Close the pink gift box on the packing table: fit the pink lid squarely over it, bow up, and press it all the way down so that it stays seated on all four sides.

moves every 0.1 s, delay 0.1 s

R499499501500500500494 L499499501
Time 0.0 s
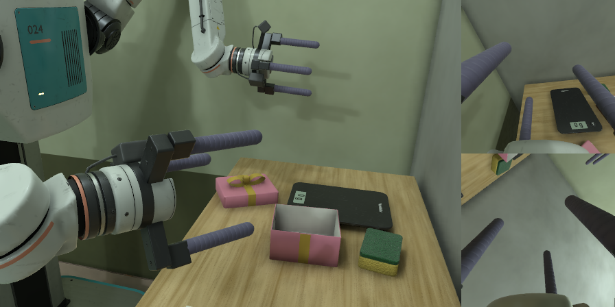C521 R505554368580507560440501580116e358527326 L549542493596507473474489404116e466454557

R499500506498499500500
R499501515495496499489
R499504525491493499500
R499507533487491499496
R499508538485489498500
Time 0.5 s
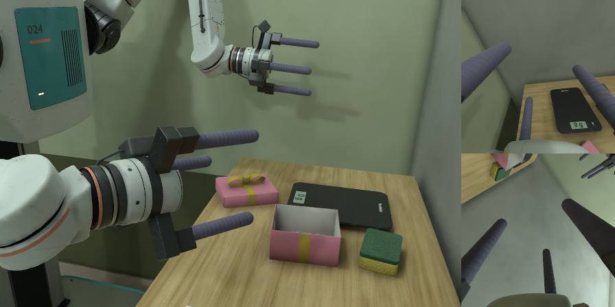C521 R505556375575512565434510575101e361526325 L549542493596507473474489404116e466454557

R498508539485489498495
R498509538485489498500
R498509538486489498495
R498509538485489499500
R498509537485489499495
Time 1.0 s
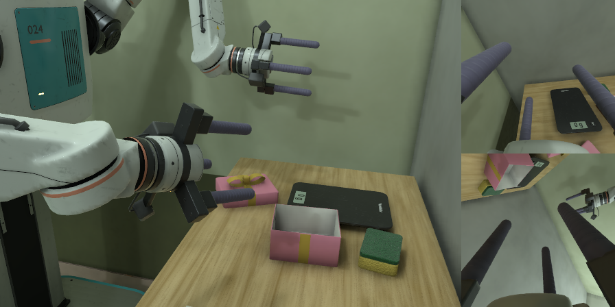C521 R504561396561529573421531553091e372518324 L549542493596507473474489404116e466454557

R498508537485489498500
R499509536485489498495
R499510536485489498500
R498510537485489498496
R498510536485490499500e539470514
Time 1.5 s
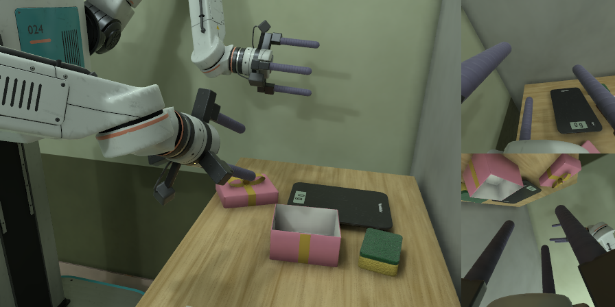C521 R504567416547548574415546524077e390504326 L549542493596507473474489404116e466454557

R499510535486490499495e541469518
R499511535486489498500e542466523
R499511534486489498500e542465529
R498511532486490498495e539468531
R499510531486490498500e538471534
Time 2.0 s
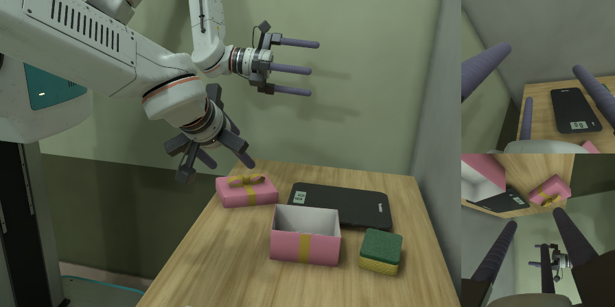C521 R503574436534567566415551492068e412486338 L549542493596507473474489404116e466454557

R499511531486490498495e538473539
R499513531486490498500e537476542
R500513532486490498496e535481543
R500513530486490498500e533484546
R500514529486490498495e530485549
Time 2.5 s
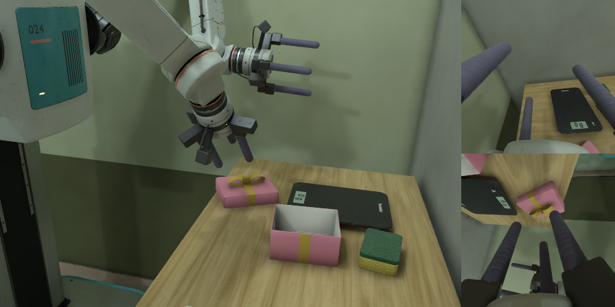C521 R503581453525582552421548462058e431471360 L549542493596507473474489404116e466454557

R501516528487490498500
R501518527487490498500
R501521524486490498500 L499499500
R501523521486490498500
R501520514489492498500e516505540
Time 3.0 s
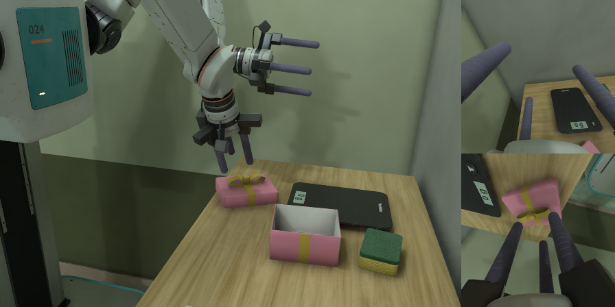C521 R504592468520592533433537436053e446464391 L549542494596507473474489404116e466454557

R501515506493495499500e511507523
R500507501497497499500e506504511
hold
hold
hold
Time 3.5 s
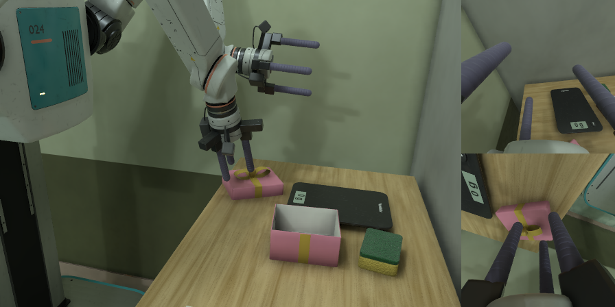C521 R505598471519595525439532428053e450465404 L549542494596507473474489404116e466454557

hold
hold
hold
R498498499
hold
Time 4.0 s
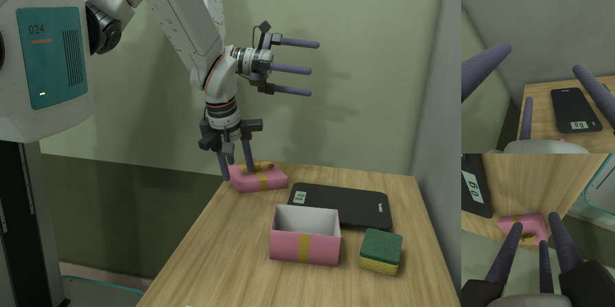C521 R505598471519595526439532428053e450465404 L549542494596507473474489404116e466454557

R499499499
hold
hold
R501497506
R505494514500499500500
R509494524
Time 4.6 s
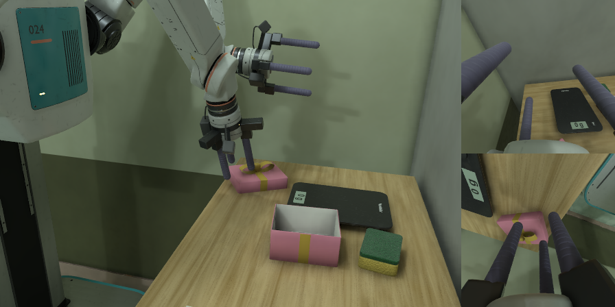C521 R505597473519595526439532428053e450465404 L549542494596507473474489404116e466454557

R511497530500498500500
R512502532500497500500e515518515
R512506529500498500500e515520515
R508509520
R503511510501499500489
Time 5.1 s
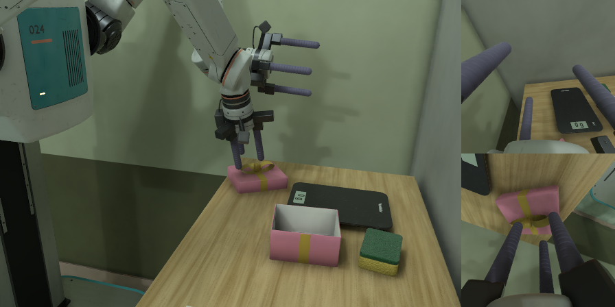C521 R512599489517595526441531425053e456471413 L549542494596507473474489404116e466454557

R502512504
R501513503500500499481
R501509502
R500505502
R500502500
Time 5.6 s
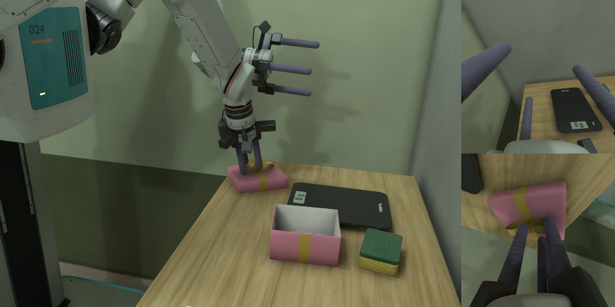C521 R513605491517595526442531425034e459476418 L549542494596507473474489404116e466454557

hold
hold
R498499499500500500487
hold
R499499500
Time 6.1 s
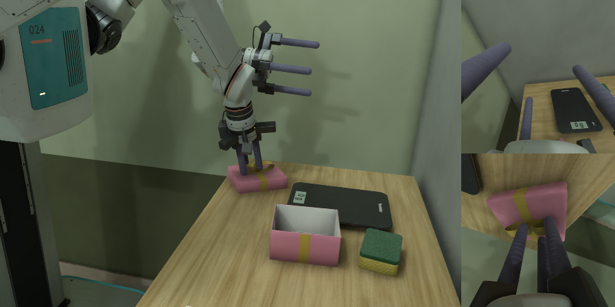C521 R513606491517595526442531425033e459477418 L549542494596507473474489404116e466454557

hold
hold
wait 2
Re500500503
Re499498507
Re498497508
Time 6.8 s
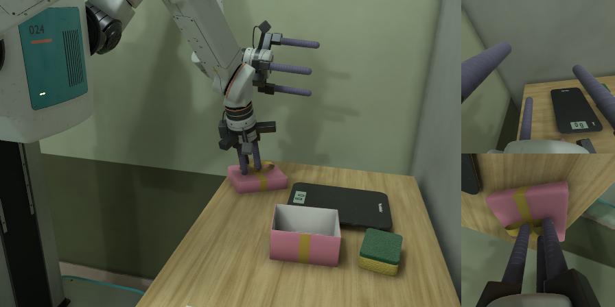C521 R513606492517595526442531425027e459476419 L549542494596507473474489404116e466454557

R499493499
R500484497
R502473489500503500500
R504465479500506500500
R507468469499507501500
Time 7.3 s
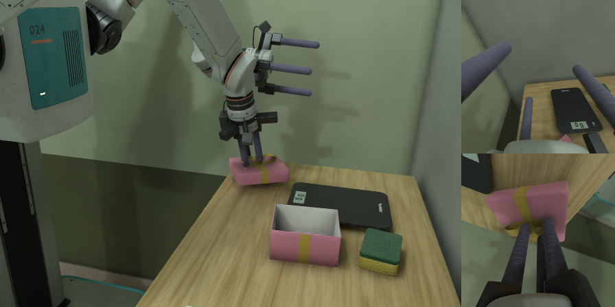C521 R514597488518595525439531427027e455471419 L549542494596507473474489404116e466454557

R510476461499508502500
R512483455499508501500
R513488453499508501500
R512492453498508501500
R512493453498508501500
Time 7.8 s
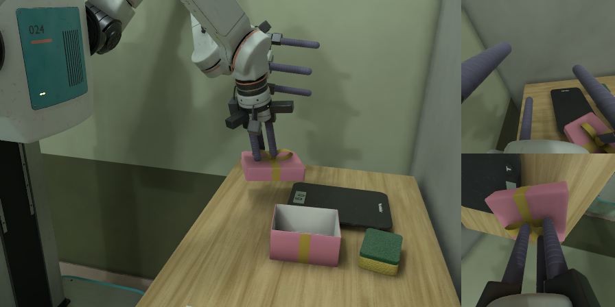C521 R521587465520596521428529437027e449463405 L549542494596507473474489404116e466454557

R512494452499508500500
R513496452499508500500
R513498452498508501500e498506479
R512498452498508501500e499507479
R511500454499508500500e499507482
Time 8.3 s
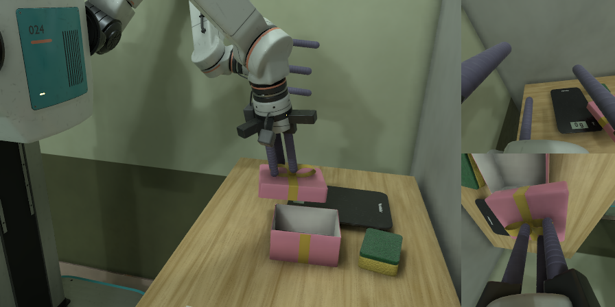C521 R529585439521597515419526448027e446463393 L549542494596507473474489404116e466454557

R511502457499508500500e501508485
R508505467499505500500
R505505480499502500500
R501504491
hold
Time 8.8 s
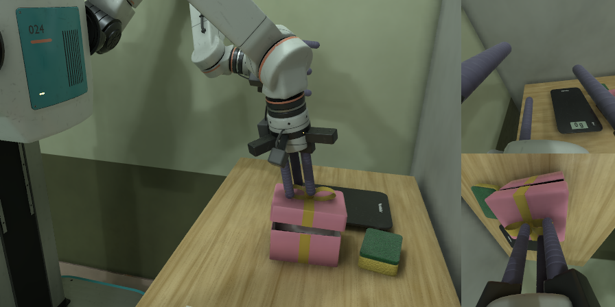C521 R534587421522597512414525455027e446467385 L549542493596507473474489404116e466454557

R499499500
hold
hold
R499501500
R499503500
R498504500
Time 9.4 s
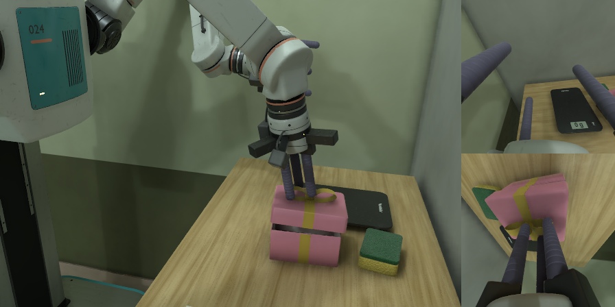C521 R534588421522597512414525455027e446467385 L549542494596507473474489404116e466454557

R497503499
R496502498
R496502498
R497503499501500499500
R498504499502500498500
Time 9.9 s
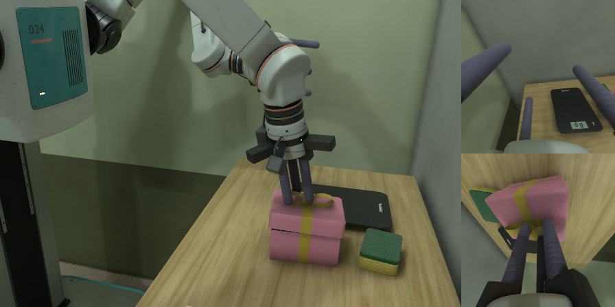C521 R533590421522597512414525455027e446467385 L549542494596507473474489404116e466454557

R499504499503500497500
R499504500502500497500
R499504500502500497500
R499504500
R499504500
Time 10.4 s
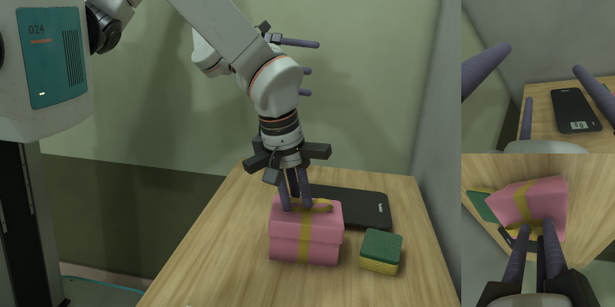C521 R533593420526595516415531456027e446468382 L549542494596507473474489404116e466454557

R499505500
R499505500
R499505500
R499504499
R499504499
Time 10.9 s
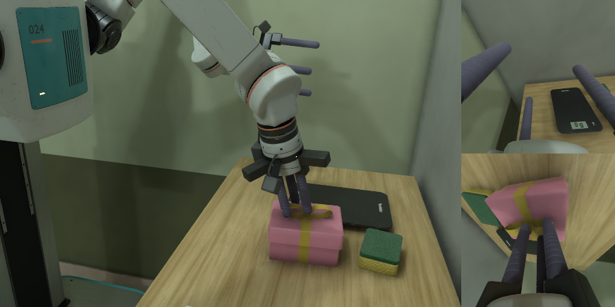C521 R533596420527595516416531456027e447470382 L549542494596507473474489404116e466454557

R499505500
R498507500
R498509500
R500500500500500500500
R499499500
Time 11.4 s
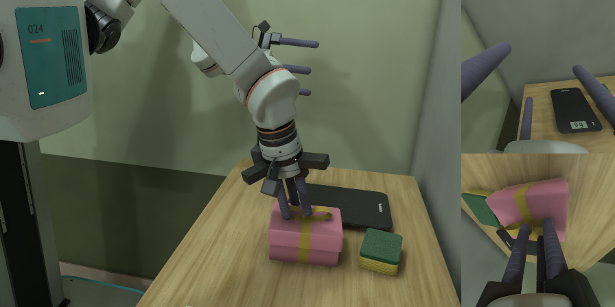C521 R533597420528595516416532457027e448470383 L549542494596507473474489404116e466454557

R499500500
hold
hold
hold
R499500500500500501510
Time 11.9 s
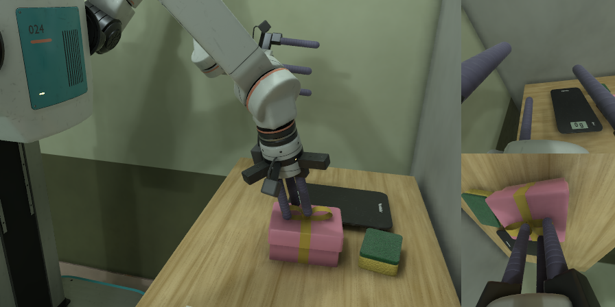C521 R533597420527595516416532457027e448470383 L549542494596507473474489404116e466454557

R498500500500499501505
hold
hold
R499500500501500500504
R498496499
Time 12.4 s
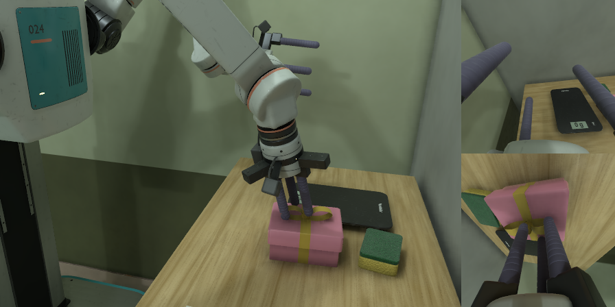C521 R533597420527595516416531456032e448470383 L549542494596507473474489404116e466454557

R496491498500500500540
R494481497500500500540
R491472496500501500540
R488466495500500500540
R486465495500500500500e479484489
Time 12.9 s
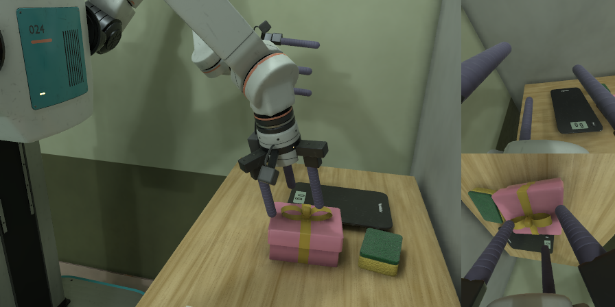C521 R531589419527595516416531456092e443465381 L549542494596507473474489404116e466453557

R484466495
R482468496
R483474498
R486482499
R492491500
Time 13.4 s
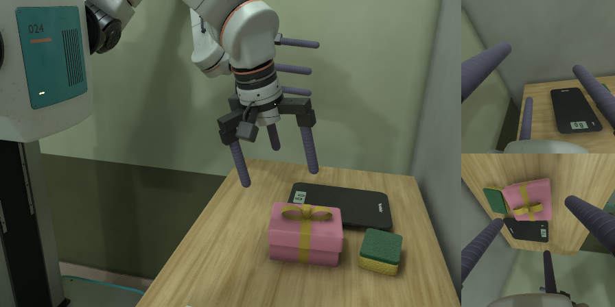C521 R522572417527595516416531456116e429455377 L549542494596507473474489404116e466453557

R497497500
hold
hold
hold
hold
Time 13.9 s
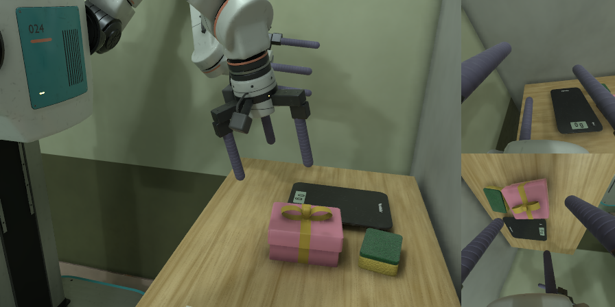C521 R520570417526595516415531456116e427454377 L549542494596507473474489404116e466453557

hold
hold
hold
hold
hold
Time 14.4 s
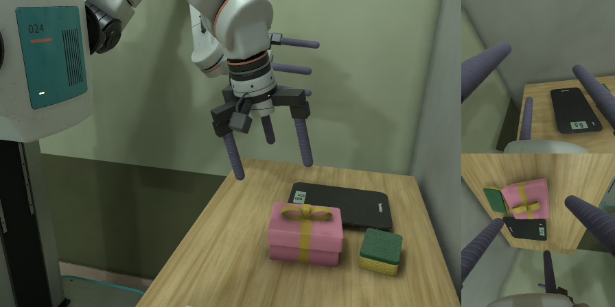C521 R520570417526595516415531456116e427454377 L549542494596507473474489404116e466453557

hold
hold
hold
hold
hold
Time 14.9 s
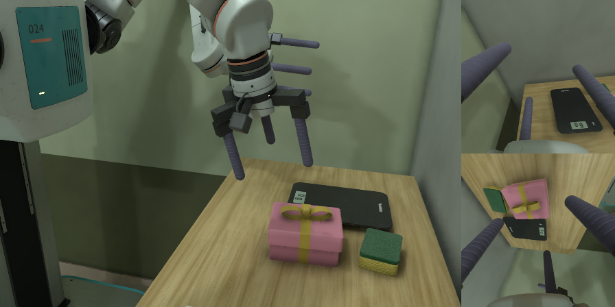C521 R520570417526595516415531456116e427454377 L549542494596507473474489404116e466453557

done
